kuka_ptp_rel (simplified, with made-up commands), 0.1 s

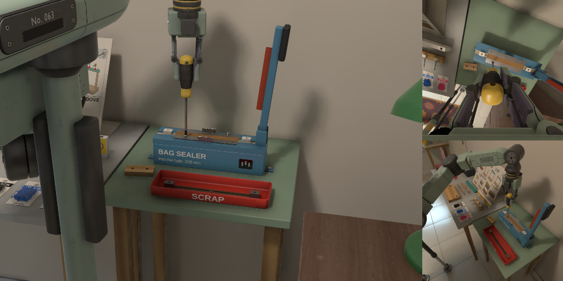R joints -41 108 75 90 72 105 -78, 738 -57 243, 0 0 -100, 43 -90 0, 30. Torso joints 612. Base. Camera -449 -498 642, 87 27 -41, 31 -95 3

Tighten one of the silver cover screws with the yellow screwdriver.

PTP_REL {A1 0.06, A2 0.30, A3 0.22, A4 0.00, A5 -0.19, A6 -0.25, A7 12.52}
GRIP(0.8)
